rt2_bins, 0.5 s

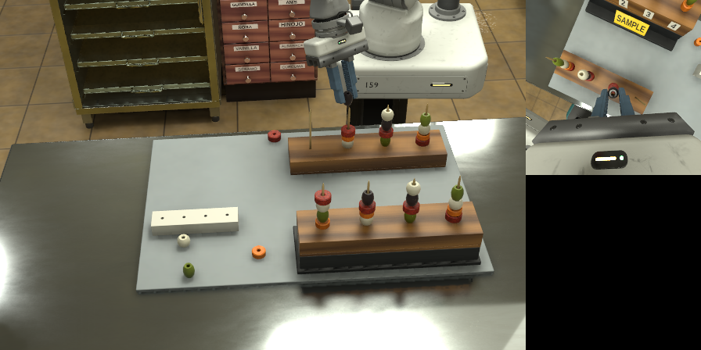R 416 -110 1064, 31 22 -93, 58 -82 0, 19. Camera 1651 -162 1930, -75 -7 -65, -6 100 -4

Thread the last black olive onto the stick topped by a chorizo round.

0 129 130 115 128 128 128 217
